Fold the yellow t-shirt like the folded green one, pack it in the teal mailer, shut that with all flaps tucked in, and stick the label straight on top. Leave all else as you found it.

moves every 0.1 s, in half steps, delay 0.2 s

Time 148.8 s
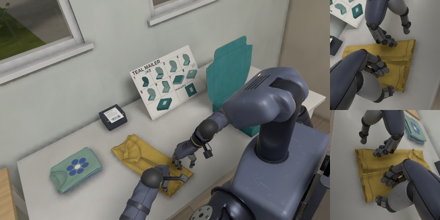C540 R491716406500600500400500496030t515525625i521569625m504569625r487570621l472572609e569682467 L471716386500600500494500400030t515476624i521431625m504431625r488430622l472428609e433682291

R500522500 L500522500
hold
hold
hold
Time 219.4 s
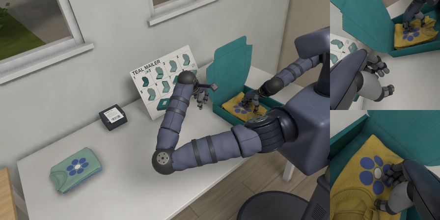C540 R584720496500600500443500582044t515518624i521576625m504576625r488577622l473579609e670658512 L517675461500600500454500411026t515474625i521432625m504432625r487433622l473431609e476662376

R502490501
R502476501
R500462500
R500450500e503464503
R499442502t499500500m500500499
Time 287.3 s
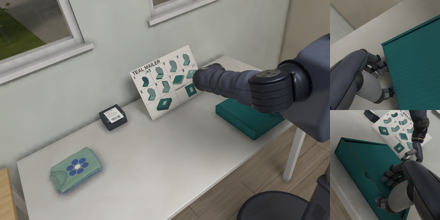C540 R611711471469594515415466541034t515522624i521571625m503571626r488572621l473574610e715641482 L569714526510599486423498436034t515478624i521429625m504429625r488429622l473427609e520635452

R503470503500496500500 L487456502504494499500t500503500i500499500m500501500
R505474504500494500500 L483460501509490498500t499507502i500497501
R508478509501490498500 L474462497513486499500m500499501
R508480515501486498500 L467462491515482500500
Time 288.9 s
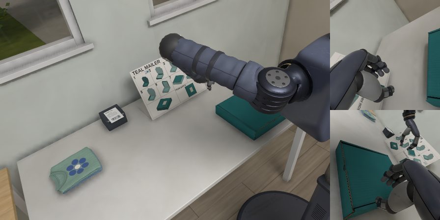C540 R619695488470595503405469505034t515522624i521571625m504571625r488572621l473574610e722612485 L532686512505595530462529412030t515475625i521431626m504431625r488430622l473428609e493589432

R506486545501484498500e485474516 L414488458521476500500e442556383
R501484546501486498500e488490511 L410488457520476502500e454566378
R497486545501486498500e488498511 L406490456521474500500e467570378
R496486549501484498500e483502516 L403490455521474500500e483564380
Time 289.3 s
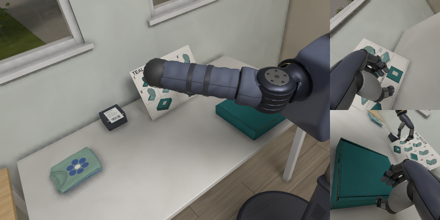C540 R620692496470596499405470494034t515522624i521572625m504571625r488572621l473574610e718605489 L515683504499590543477542412030t515475625i521431626m504431625r488430622l473428609e480597410

R496490549499484498500e483504516 L403492455521476500500e495552394
R497490547501486498500e483506516 L402492457521476500500e501532417
R498490543501486498500e485508516 L403494460521474500500
R497490539500486500500e485510516 L405496462519476499500
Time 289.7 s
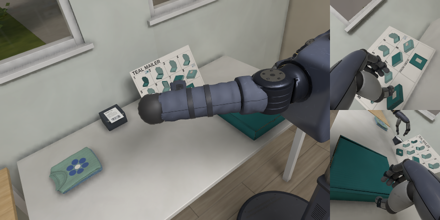C540 R620689507473596495406472482034t515522624i521571625m504571625r488572621l473574610e715605492 L491680493487581557496557418030t515475625i521431626m504431625r488430622l473428609e475611384

R496490534500486500500e485510515 L408496465518476501500
R498492529501488498500e486512511 L409498468518476501500e504508480
R502492521501488498500e489510509 L413500471519478499500e502504494
R504494516501490498500e490506507 L415500476516480501500e502504494
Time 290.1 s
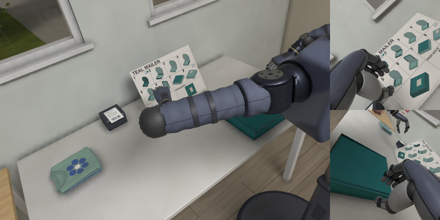C540 R619687515474596492408472473034t515522624i521571625m504571625r488572621l473574610e712607495 L472678486477573564508567426030t515475625i521431626m504431625r488430622l473428609e476614373

R502496513501494498500e493506504 L418502480512484501500
R503496511498496499500e495506503 L419502485511486499500
R502494509500496500500e495506503 L422502490511486499500
R502496509500496500500e498508501 L426502491510486501500e501506511
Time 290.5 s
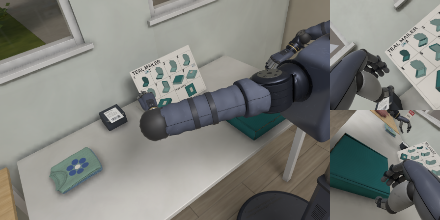C540 R620686519476597491410474466034t515522624i521571625m504571625r488572621l473574610e710609497 L452678480467565568518576437030t515475625i521431626m504431625r488430622l473428609e476615371

R502496507500496500500e499508502 L429502494510488501500e499510525
R505498506500496500500e498506501 L433504495510488501500
R503498505500496500500e498506501 L438504499508488500500
R501498504500496500500 L442504498506488500500
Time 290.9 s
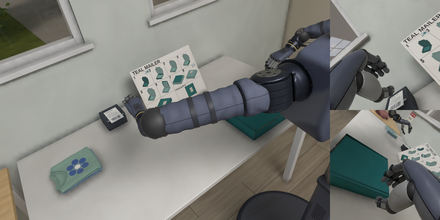C540 R620685521476597490411474463034t515522624i521572625m504571625r488572621l473574610e709610497 L435678478460559570525580446030t515475625i521431626m504431625r488430622l473428609e476617375

R501498504 L454502501506492502500
R501498502501498498500 L463502504506494502500e506526508
L472502504504494499500e509544490
R500500500500498500500 L479502500e512548479
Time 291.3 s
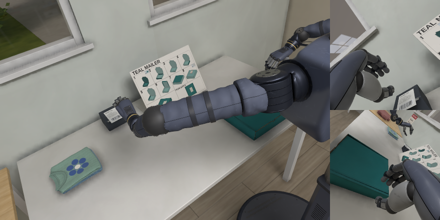C540 R621684522476597489412474461034t515522624i521571625m504571625r488572621l473574610e709611497 L421679478455555570528584453030t515475625i521431626m504431625r488430622l473428609e476620381

L484498499502498501500e515548477
R500498500 L487498502504496501500e518552482
L484498497e517550484
R502500501 L485498494501496502500e512530489
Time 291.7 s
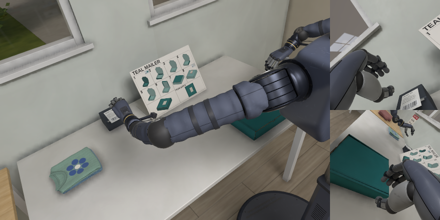C540 R621684522477597489412474460034t515522624i521571625m504571625r488572621l473574610e708611498 L417680479453554570530584455030t515475625i521431626m504431625r488430622l473428609e479630377

Le506510495
hold
hold
hold
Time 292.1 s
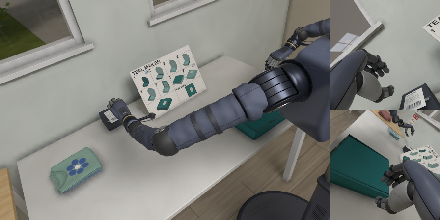C540 R621684522477597489412474460034t515522624i521572625m504571625r488572621l473574610e708611498 L415680478451553569530585456030t515475625i521431626m504431625r488430622l473428609e481637375

hold
R500502500 L500502500
R500514500e498512501 L500514500e500514500
R500530500e499530502 L500528500e501530498
R500542500e500542500 L500542500e500540500
R500550500e498546501 L500550500e501546502
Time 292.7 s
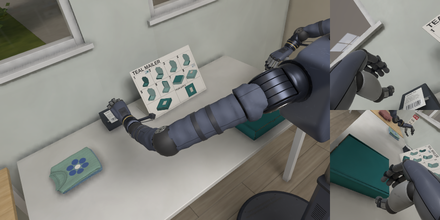C540 R621686522477597489412474460034t515522624i521572625m504571625r488572621l473574610e708612498 L415681478451553569530585457030t515475625i521431626m504431625r488430622l473428609e481638375

R500552500e498548501 L500552500e503548505
R500542500e500542500 L500542500e502542501
R500538500e500538500 L500538500e500538500
R500536500e500538500 L501538498e499538498
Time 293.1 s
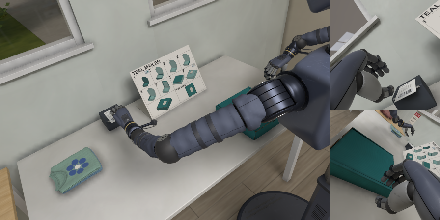C540 R621697522477597489412474460034t515522624i521572625m504571625r488572621l473574610e708622498 L415692478451553570530585457030t515475625i521431626m504431625r488430622l473428609e482649376

R500540500e500542500 L500540500e499540498
R500544500e500544500 L500544500e500544500
R501540498e500542500 L500540500e501542498
R500528500e502536499 L500530500e498534493
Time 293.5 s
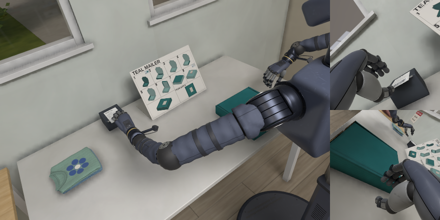C540 R621705522477597489412474460034t515522624i521572625m504571625r488572621l473574610e708631498 L415700478451553569530585457030t515475625i521431626m504431625r488430622l473428609e482657376

R500514500e502522499 L500514500e500520494
hold
hold
hold
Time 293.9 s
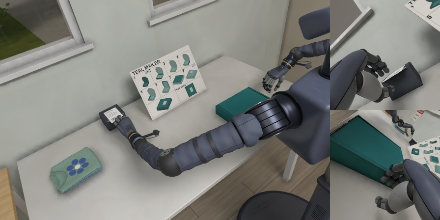C540 R621712522477597489412474460034t515522624i521571625m504571625r488572621l473574610e708638498 L415707478451553569530585457030t515475625i521431626m504431625r488430622l473428609e481665375

hold
L496502505500498500500
L493502508501496498500
L490502514501494498500
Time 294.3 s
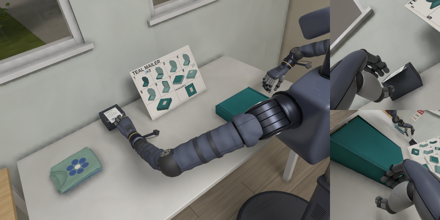C540 R621712522477597489412474460034t515522624i521571625m504571625r488572621l473574610e708638498 L415707478451553569530585457030t515475625i521431626m504431625r488430622l473428609e481665375

L489502518500492500500
L488502519500492500500
L484502520500490500500
L483502522500490500500
